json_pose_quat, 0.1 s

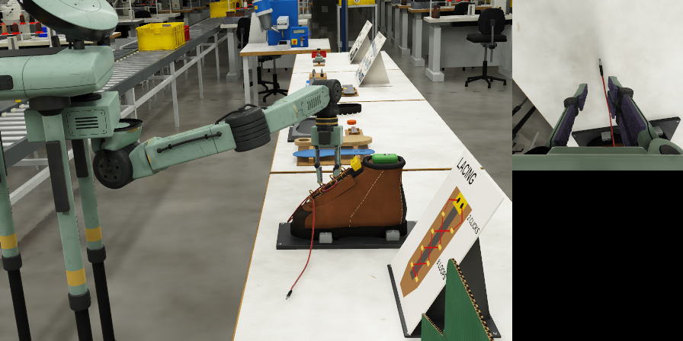R 790 113 71, -3 -14 -99, 93 -36 3, 34. Base. Camera 463 -1659 647, 7 95 -29, 100 -8 -5
{"arm": {"position": [0.790, 0.113, 0.071], "rotation": [0.052, 0.824, 0.562, -0.051], "gripper": 0.034}, "base": [0.000, 0.000, 0.000]}

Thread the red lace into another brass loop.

{"arm": {"position": [0.765, 0.075, 0.114], "rotation": [0.052, 0.891, 0.449, -0.041]}}
